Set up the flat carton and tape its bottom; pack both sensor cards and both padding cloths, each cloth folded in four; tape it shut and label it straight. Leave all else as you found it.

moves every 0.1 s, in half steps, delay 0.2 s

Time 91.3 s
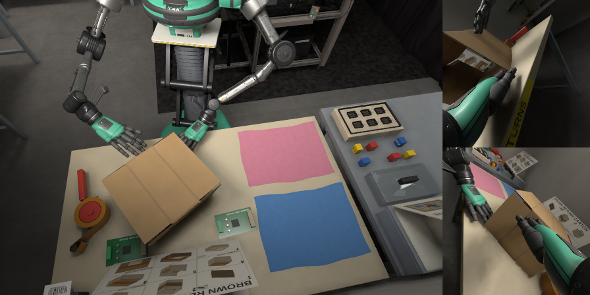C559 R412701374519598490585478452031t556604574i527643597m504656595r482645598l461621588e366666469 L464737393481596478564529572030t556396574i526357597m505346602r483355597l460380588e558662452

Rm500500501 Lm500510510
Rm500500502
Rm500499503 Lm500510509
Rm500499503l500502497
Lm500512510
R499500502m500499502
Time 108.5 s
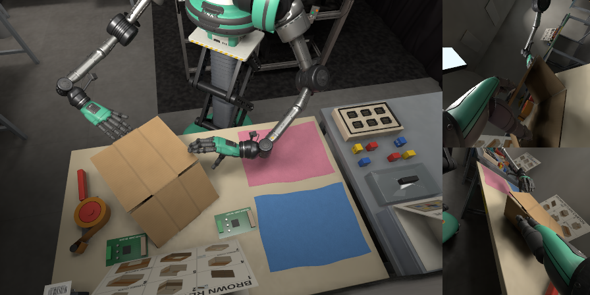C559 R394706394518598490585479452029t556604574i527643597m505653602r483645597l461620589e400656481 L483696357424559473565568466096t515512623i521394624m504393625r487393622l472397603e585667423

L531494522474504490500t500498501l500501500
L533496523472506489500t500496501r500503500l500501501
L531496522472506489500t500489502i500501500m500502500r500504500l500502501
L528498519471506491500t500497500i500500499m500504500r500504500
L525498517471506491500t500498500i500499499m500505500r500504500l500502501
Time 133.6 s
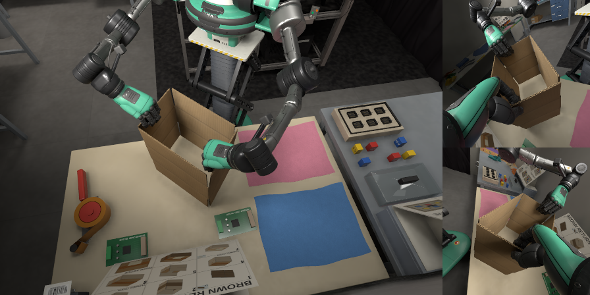C559 R445659375507599515592500460000t514543623i521556625m504556625r487555621l472554609e412636453 L498659336501598519591507459000t516465624i521453625m506451623r488451621l473451609e555629385

R506498511500500500500e488498508 L500498500
R506500511e489500506
R508500512 L500500500
R506498511
R506498511500500500500 L498498499
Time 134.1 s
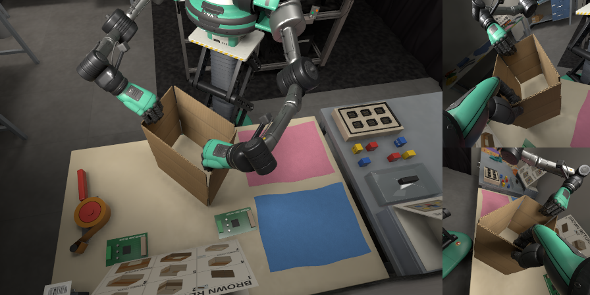C559 R447659377507599516592500460000t514543623i521556625m504556625r487555621l472554609e409636455 L498659336501598519591507459000t516465624i521453625m506451624r488451621l473451609e555630385

R506500511 L498498499500496500500
R509500511e492500506
R508498509
R508498509500500500500
R506500511 L497498500
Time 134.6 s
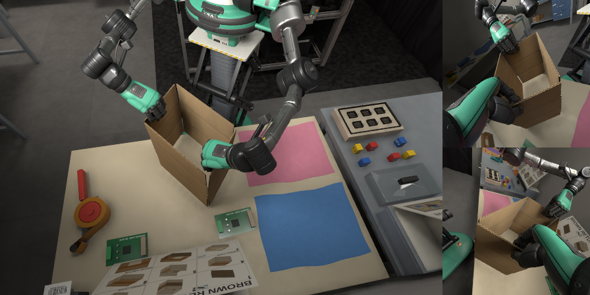C559 R449659380507598516592500460000t514543623i521556625m504556625r487555621l472554609e408638456 L497659336501598519591507460000t516465624i521453624m506451623r488451621l473451609e555630385

R506500511 L497498500500496500500
R508498509
R508498509500500500500
R509498511
R509500511t506532482i499482491l502498499 L498500499
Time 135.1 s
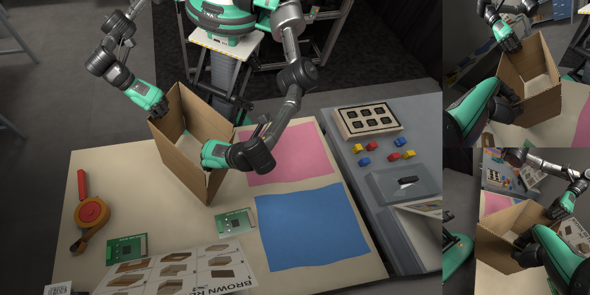C559 R451659382507598516592500461000t514543623i521556625m504556625r487555621l472554609e407639458 L497659336500598518591507460000t516465624i521453624m506451623r488451621l473451609e555630385

R508500509
R508500509500500500500 L498498499500496500500
R508498509i493485493l500497499
R508498509 L500498500
R508498509i493484493
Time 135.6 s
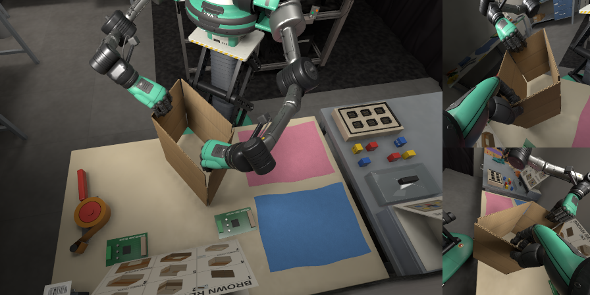C559 R453659384507599516592500461000t517543624i528555624m504555625r487555621l474554609e406640459 L496659335500598519592507461000t516464624i521453625m506451624r488451621l473451609e555630385

R509498508500500500500i496482491m501493496
R509498508 L497498500501496498500t506465483i498517491r501507496l500504498
R509500508
R509500508
R511500509500500500500 L498500499
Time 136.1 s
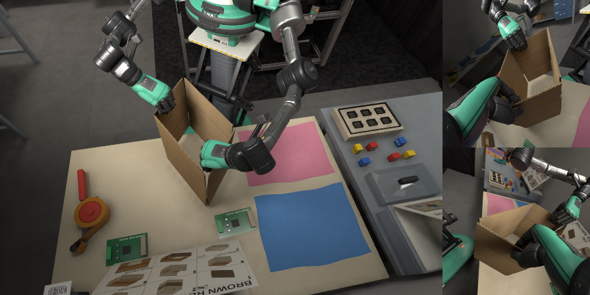C559 R455659387507599516593500462000t515543623i516555624m504556624r487555621l472553608e406641460 L496659335501598519592507461000t516465624i521453624m506451623r488451621l473451609e555630385

R511498509
R511498509 L498498499
R509498508 L498498499500496500500
R509500508i503481491
R509500508
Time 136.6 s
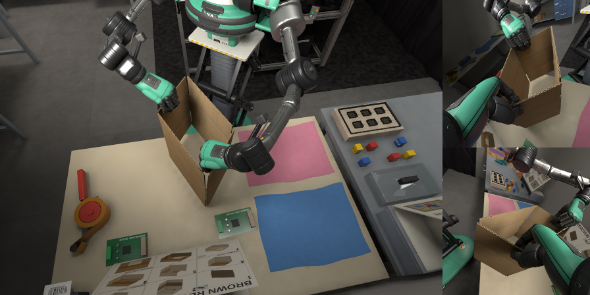C559 R458659389506599516593500463000t515543623i517555624m504556624r487555621l472553608e406642460 L496659335501598519592507461000t516465624i520453624m506451623r488451621l473451609e554629385

R511500509500500500500 L500498500
R509498508t503532482i500482492l500498500 L500498500500496500500
R509498508 L498498499
R509498508
R511500509i502481491l500499499 L497498500500496500500
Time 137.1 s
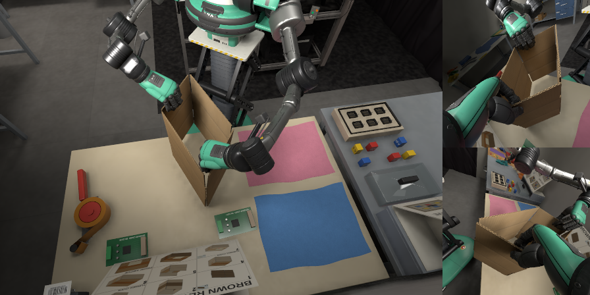C559 R460659390506599516593500463000t515543624i518556624m505556624r487555621l472553609e406643461 L496659335501598519592507462000t516465624i520453624m506451623r488451621l473451609e555630385

R512500508
R510500506
R510498506500500500500i498484493l499498500
R511498509 L498500499
R511500509 L498500499500496500500
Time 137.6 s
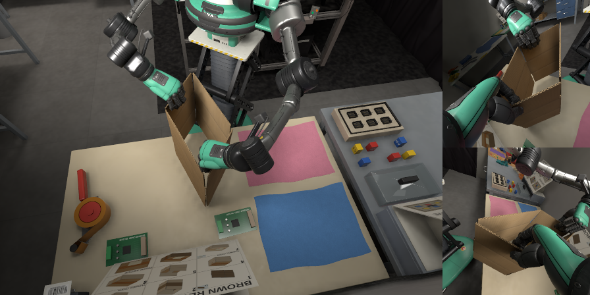C559 R463659392506599516593500463000t516543624i523555625m505556624r487555621l473554608e406644461 L495659335501598519593507463000t516465624i520453624m506451623r488451621l473451609e555630385

R510500506
R510498506500500500500 L498498499
R510498506 Lt507464482l502503499
R510500506
R510500506501500498500l501499499 L500498500500496500500
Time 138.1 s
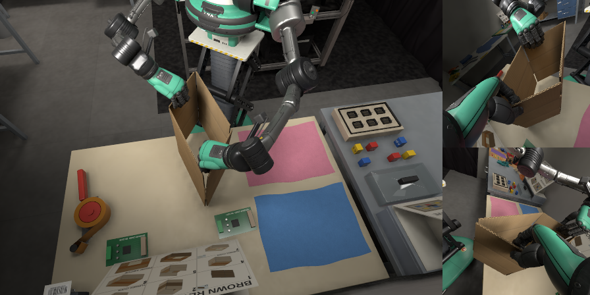C559 R465659394506599516593500464000t516543624i523555625m505556624r487555621l472554609e407644461 L495659335500598519593507463000t516465624i520453624m506451623r488451621l473451609e554630385

R510498506 L498498499
R512498508500500500500
R512498508l500497499
R510500506
R510500506500500500500 L497500500500496500500
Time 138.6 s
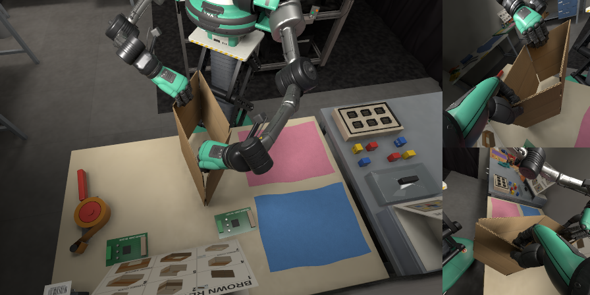C559 R468659395506598516594500465000t516543624i523555625m505556624r487555621l473554609e407645461 L495659335500598519593507464000t516465624i520453624m506451623r488451621l473451609e554630385

R512500505
R512498505
R512498505500500500500
R510498506 L498498499
R510500506t502532482i496483492 L498498499500496500500i499516492r501507496l500504498
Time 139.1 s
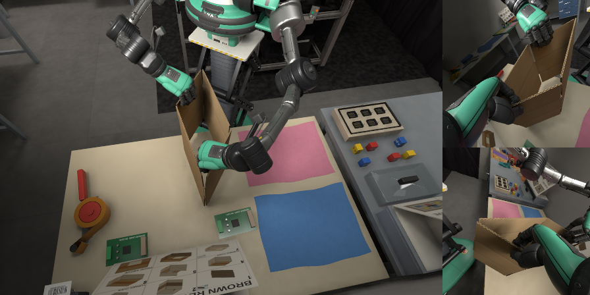C559 R471659396506598516594500465000t516543624i524556625m505555624r487554621l473553608e408646461 L494659335500598519593507464000t516465624i520453624m506451623r488451621l473451609e554630385

R509500505
hold
Rt503531483i501481491r501495498l502499500
R502498501
hold
hold
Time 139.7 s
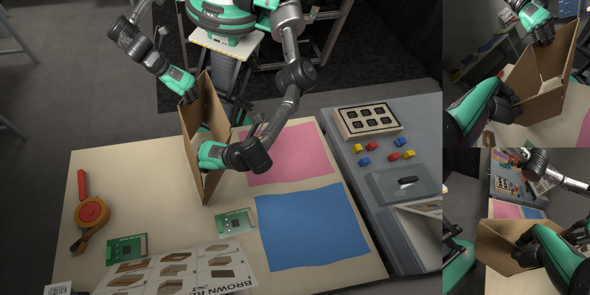C559 R473659397506598516594500465000t514543623i517556624m505555624r487554621l472553609e408646461 L494659335500598519593507464000t515465624i520453624m506451623r488450621l473450609e554630385

hold
hold
Ri502480491l500499499
hold
hold
Ri497483492m500494497l499499500
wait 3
Ri497482491l501500500
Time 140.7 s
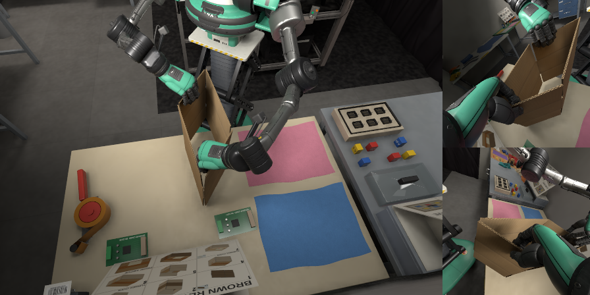C559 R473659397506598516594500465000t516543624i522556625m505555624r487553621l472552608e408646461 L494659335500598519593507464000t515465624i520453624m506451623r488450621l473450609e554630385

hold
hold
Ri503480491l501499499
hold
hold
Ri497483492l500498500
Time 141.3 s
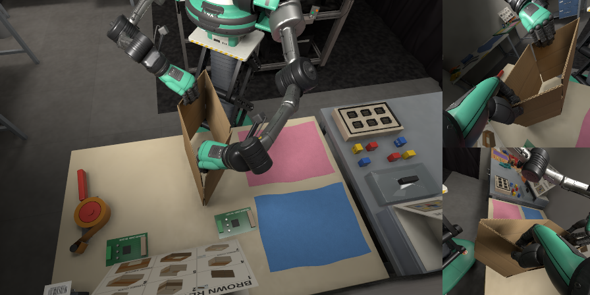C559 R473659397506598516594500465000t514543623i518556624m504555624r487554621l472553609e408646461 L494659335500598519593507464000t515465624i520453624m506451623r488450621l473450609e554630385

hold
Lt507463481i499514492m499507496r501507496l501505498
Rl500501500
hold
Li499514493m499506497
Rt501532482i496482491r501495498
Li499514493m500505497r501507496
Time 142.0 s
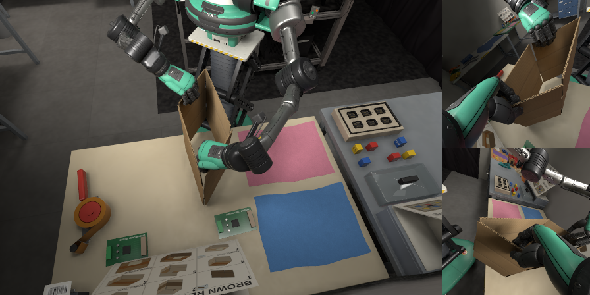C559 R473659397506599516594500465000t516543624i524556625m505555624r488553621l473553608e408646461 L494659335500598519593507464000t515465624i521453624m505451624r488450621l473450609e554630385

Li499515493m500503499
hold
R502500504500498500500
Li498513493r501506497
R499500502
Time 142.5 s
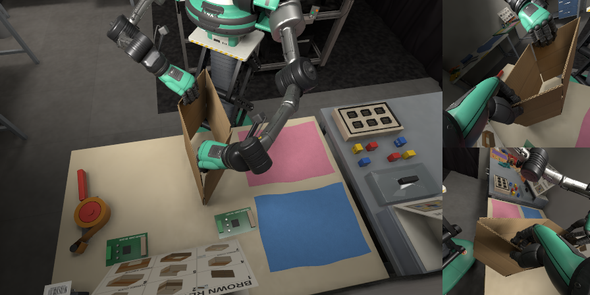C559 R473659397506599516593500464000t517542624i529555624m505554624r488553621l473553608e408646461 L494659335500598519593507464000t516465624i522453624m503450624r488450621l473450609e554630385

R491500498t501533482i491481491 L497498495
R482498493501496498500 L497498492i499514493m501504498
R471498488 L495498490t507464482i499515493r500506497
R463498481 L498498493500498500500
R460500479 Lm501505497l500505498
R462500480t506532482i500481491l502498500 L504500501500500500500m501506497r501506497
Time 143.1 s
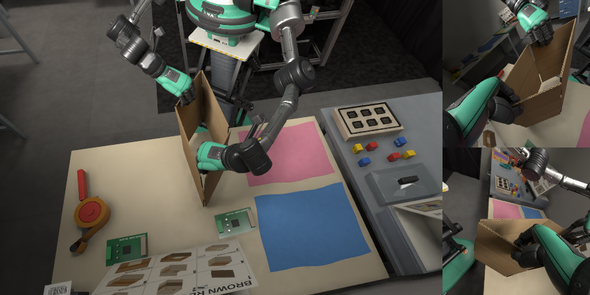C559 R470659395506598517594499466000t514543623i520556625m504555624r488554621l472554609e408645461 L494659334500598519593507465000t516464624i521452625m504450625r488450621l473450609e553629385

R463498478500504500500 L506500502
R464498477 L507498501500500500500
R463498476 Lm500507496
R464498474499504502500 L503498500500500500500
R467498471 L504500501
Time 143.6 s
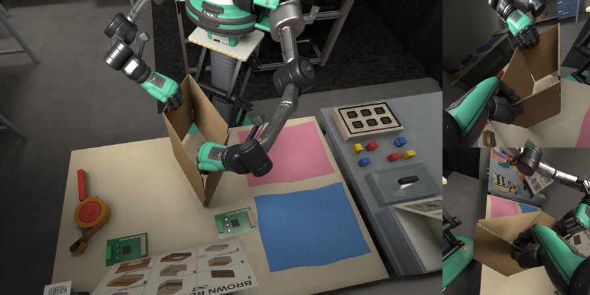C559 R460659390507598517594499465000t514543624i522555625m504555624r488554621l473554609e407643460 L494659334500598519593507463000t516464624i521452625m505450624r488450621l473451609e552629385

R470500471500504500500 L504500501499502502500
R471500469 L504498501
R471498469500504500500 L504498501500500500500
R472498468t506533482m500495498 L506498500500500500500
R474498466500504500500 L506498500500502500500t505466483i498516492m500506497
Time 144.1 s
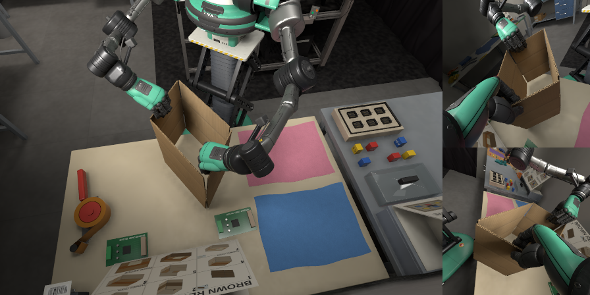C559 R451659382507598516593499464000t514543624i523555625m504555624r488554621l473554609e408639457 L495659334500598519592507461000t516464624i521452625m504451624r488451621l473451609e553629385

R475500465500504500500 L504498501
R476498463 L504500501500500500500
R479498463499504502500 L506500502500500500500t505466482i498517491m501505497
R482498463 L506498502
R484498467500504500500 L504498501500500500500
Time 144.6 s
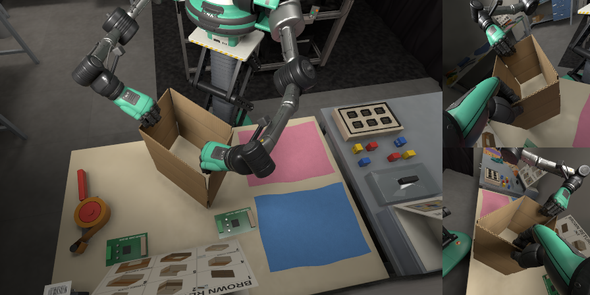C559 R444659373508598516593499462000t515543624i523555625m504556624r488555621l473554609e412633451 L496659334501598519591507459000t516464624i520452625m503451624r488451621l472451609e553628385

R487498470500504500500 L503498500i497515492r500504498
R490500475 L503498500500500500500
R493500483
hold
hold
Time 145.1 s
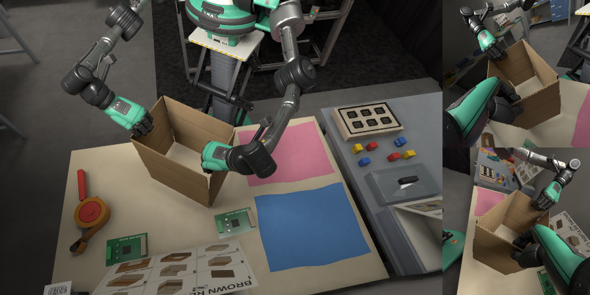C559 R440659364508598516592499461000t515543624i523555625m504556624r488555622l473554609e420624445 L498659334501598519591507458000t516464624i522451625m503451624r488451621l473452609e553628385

hold
hold
Lt504466483i497516492m501506496r501505498l499503499
R500498500t507532482m500495498r501493497l501497499
hold
Li498519491m501507497r501506497
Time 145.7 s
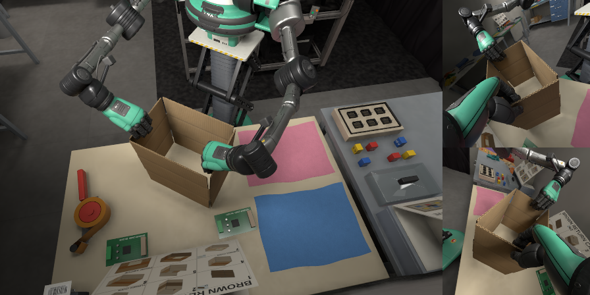C559 R440659364507598516592499461000t515543624i523555625m504556624r488555622l473554609e421622444 L498659334501598519590507458000t516463624i522451625m503450624r487451621l473451609e553628385

hold
hold
hold
L502500501i497517491m501507496
R500504500 L502504501
R500506500 L500506500
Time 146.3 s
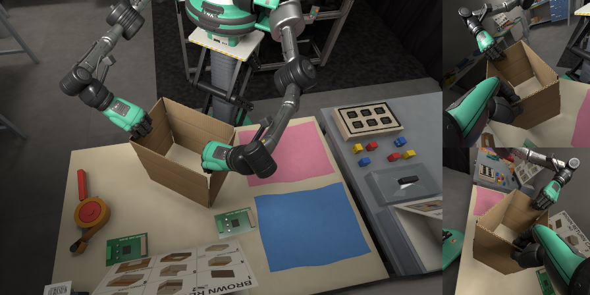C559 R440659364507598516592499460000t515543624i523555625m504555624r488555622l473554609e421622444 L498659334501598519590507458000t516464624i522452625m504451624r487451621l472451609e553628385

R500508500 L500508500
R500508500 L500508500500500500500
R500508500500502500500 L500510500
R500508500 L500508500
R500508500 L502508501
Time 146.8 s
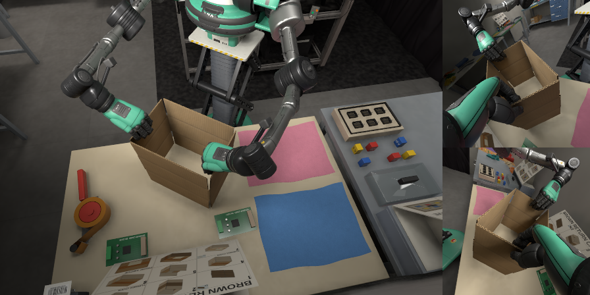C559 R440661364507598516592499460000t515543624i523555625m504555624r488555622l473554609e421623444 L498661334501598519590507458000t516464624i522452625m504451624r487451621l472451609e553629385

R500508500 L502508501
R500508500 L500508500t504466483m500508496
R499508502t508532482l501497498 L500508500
R499510502 L500508500
R500496500 L500498500m501506496
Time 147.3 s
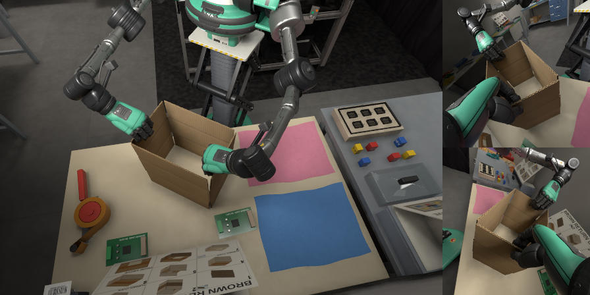C559 R440663363507598516592499460000t515543624i523555625m504555624r488555622l473554609e421624444 L498663334501598519590507458000t516464624i522452625m504451624r487451621l472451609e553630385

Rm500496499r500494497l502496498 L501498498
hold
hold
hold
Rl501497499
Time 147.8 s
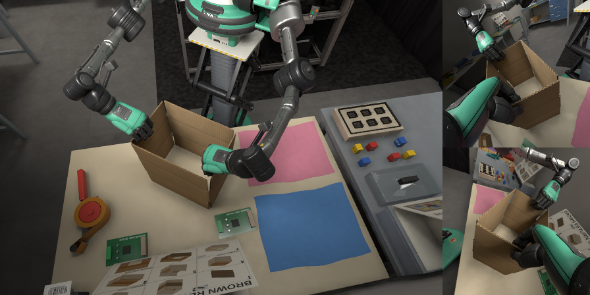C559 R440663363507598516592499460000t516542624i523555625m504555625r487554621l474554608e421624444 L498663334501598519590507457000t516464624i522452625m503451624r487451621l472451609e553630385

Rt504517493i498490496m500498499r501497499l500499499 L500500500500500500500t501482493i498509496m501503498r501503499l500502500
Rt500499500i500499500m500499500r500500501l500501500 Lt500499500i500500501m500501500r500501500l500501500
Ri500501500m500501500r500501500 Lt500501500i500499500m500499500r500499500l500499500
R500500500500500500500t500499500i500502500m500502500r500502499l500502500 Lt500501500i500498500m500498500r500498500l499498500
Rt501499500i500502500m500503500r500503499l500502500 Lt500501500i500498500m500497500r500497500l499497500
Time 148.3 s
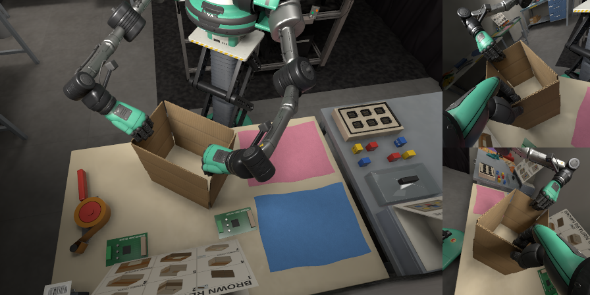C559 R440663364508598516592499460000t515541624i522556625m504556625r487555622l473554608e421624444 L498663334501598519590507457000t516465624i522451625m503450624r487451621l472452609e553629385

Rt501498500i500503500m500503500r500503500l500503500 Lt500502500i500497500m500497500r500497500l500497500
Rt500489500i500508500m500508500r500509500l500508501 Lt500507500i501489500m500489501r500489500l499488500
Rt500488500i499510500m500509500r500510500l500509501 Lt500510500i500484500m500486501r500484500l499482500
Ri499507500l499509501 Lt500506500i499487500m501488501r500487500l500486500
Rt500495500l499507500 Lt500502500l500492500
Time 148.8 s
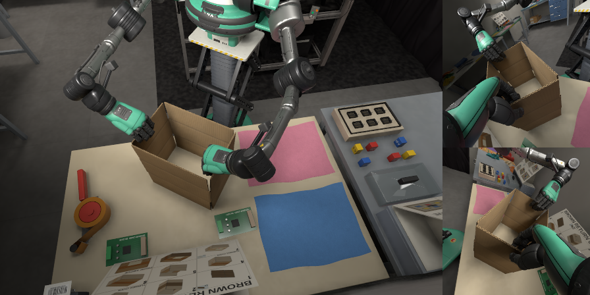C559 R440663363508598516592499460009t516537624i523560625m504560625r487560621l474559608e422624444 L498664334501598519590507457009t516469624i522446625m503445624r487445621l472446609e553630385

Lt500499500l501497500
Ri499500500
hold
hold
R499492502 L500492500
R499484502 L500484500
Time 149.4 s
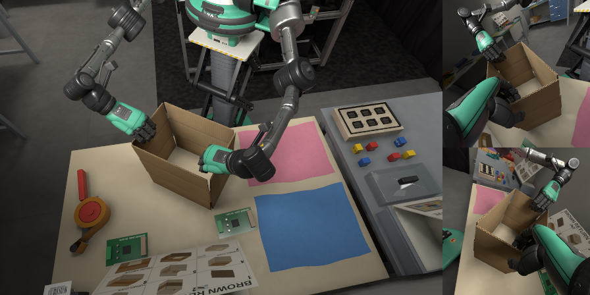C559 R440663363508598516592499460026t515527624i521567625m504567625r487568621l473570609e422624444 L498664334501598519590507457026t515474624i521433625m504433625r487432621l473430609e553630385

R500476500 L499476502
R500472500t500502500i500499500m500498500r500498501l500498500 L500472503t500498500i500501500m500501500r500502500l500502500
R500468500t500504499m500499500 L503468500t500494499
R497468503t501512497i500495499m500497499r500495500l500496500 L504468498t499497500m500502500l500502500
R493470505t500503500i500497500m500496500 L507470495t499497500i500504500m500504500r500503500l500503500
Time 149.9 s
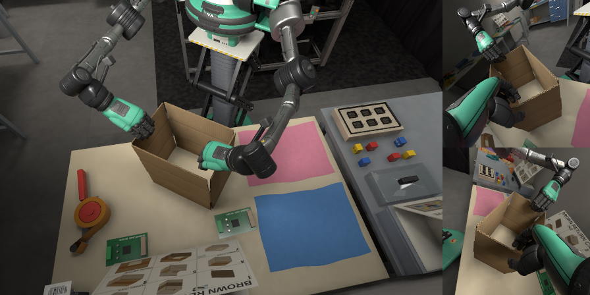C559 R440658363507598516592499460024t515527624i521567625m504567625r487567622l473569609e421622444 L498659334501598519590507457025t516473624i521434625m504433625r487433621l473431609e553628385

R489472506497500500500t499501501i500497500r500495500l500495500 L511474496497500500500t500497500m500505500r500504500l500505500
R487482512492502503500t499498502i500498501m500496501l500496500 L518482500490500502500t500496500i500504500m500505500r500504500l500505500
R486496522485504508500t499501501i500497501m500496501r500495500l500495500 L525492508482500503500t500496500i500504500m500505500r500505500l500505500
R485502532480506511500t500504500i500496500m500495500l500496500 L531496513476500503500t500497500i500504500m500505500r500505500l500504500
R486504538478504510500t500505500i500495500m500494500r500494500l500496500 L534496516475502505500t500496500i500504500m500505500r500505500l500505500
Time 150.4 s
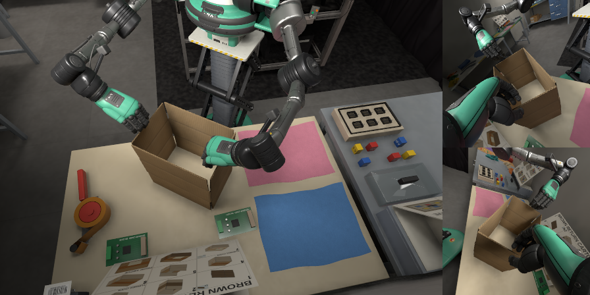C559 R437652365506599512591500459015t515532624i521562625m504562625r487561622l473563609e418622446 L501652334500599515590506457014t515467624i521438625m504439625r487438621l473437609e555626384

R490504533479504509500t500505500i500494500m500494500r500495500l500495500 L528496516476502506500t500496500i500504500m500505500r500505500l500505500
R493506526482504508500t500504500i500495500m500494500r500495500l500495500 L521500513480502504500t500496500i500504500m500505500r500505500l500505500
R497512519490502505500t500505500i500494500m500495500r500496500l500495500 L513506509487500502500t500496500i500504500m500505500r500505500l500505500
R499518513t500505500i500495500 L509514508t500496500i500505500
R502524507t501507498i500495499m500497499 L505524507t500496500i500505500
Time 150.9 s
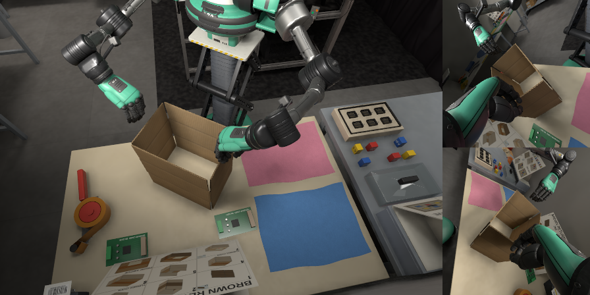C559 R434654373497600494590500456000t515539624i521555626m504553626r487553622l473555609e404635459 L507652336497600494590500456001t515462624i521444625m504447626r487446621l473445609e572630389

R503528505500500500500t502520492i499488495m501494497 L503530505t500494498i499503499m500502499
R503530505 L502532507t502481492i499510496m501505497
R505528507t502514494i499491496m500497498e495510512 L502530507t503477490i499512495m501506497
R505522504t501503499i500496499m500500499 L500524506t502487495i499508497m500503498
R504516501t500501499i501497499m499500500 L500516503t500498500i499503499m500501500
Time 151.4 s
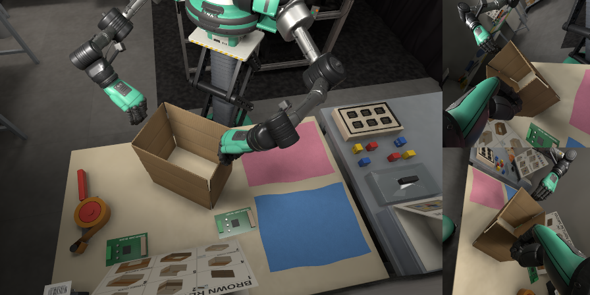C559 R435661374497600494590500456000t515544624i521552626m504549625r487551622l473553609e403640462 L508659338497600493590500456000t515456623i521448625m504451625r487449621l473447609e577632392

R503510500t500501499 L500510503t500501500i499502499m499500500
Ri500497499m500499500 Li500502499
R500500500
Lm501500500
hold
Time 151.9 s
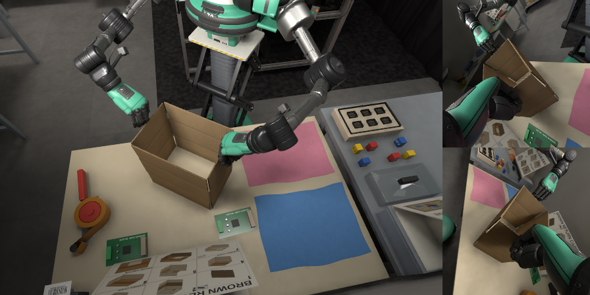C559 R436664375497600494590500456000t515542623i522552626m504549625r487551622l473553609e402641463 L509662339496600493590500456000t515457624i521447625m503451625r487449621l473447609e578634393

R503498500 L496498502
R507498498 L492498503
R511498496 L490500505
R511500496 L490500505
R511500496 L488500505501500498500
R511500496 L488500505t500497499
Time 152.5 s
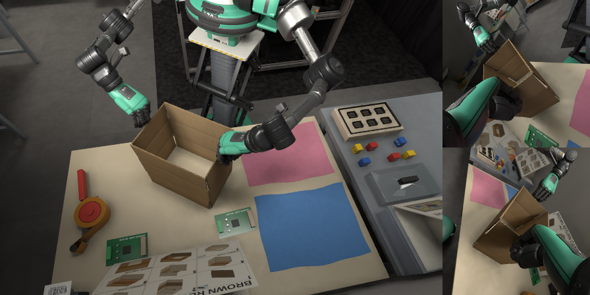C559 R437663374497600493590500456000t515542623i522552626m504549625r487551622l473553609e403641463 L507662339496600493590500456000t515458624i521447625m505451625r487449621l473447609e577634393

R512500495 L488500505
R512500495 L488500505i499503499
R512498495i499497499 L488500505
R512498495t501504499 L489500506
R511500494 L489500506
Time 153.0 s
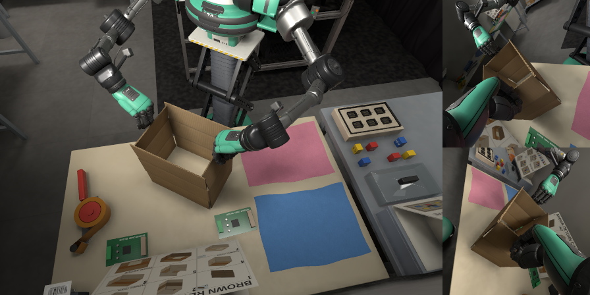C559 R440663373497600494590500456000t515542624i522552626m504548624r487551622l473553609e404641462 L504662341497600494590500456000t515458624i521447625m505452625r487449621l473447609e576634392

R510500495 L488500505
R511500496 L486498507
R512500495 L486498507
R514500493 L488500505
R514498493 L489500506
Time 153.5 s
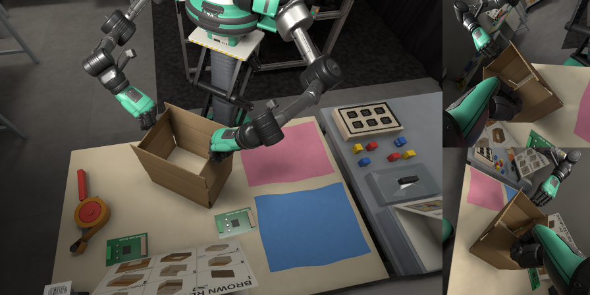C559 R442663372497600493590500455000t515542624i521552626m504548624r487551622l473553609e405641460 L502662342497600494590500456000t515458624i521448625m505452624r487449621l473447609e575634392

R514500496 L489500506
R512500495 L488502508i500502499
R512502495t500504499i500497499 L486502507
R512502495 L486502507
R512502495 L488502505
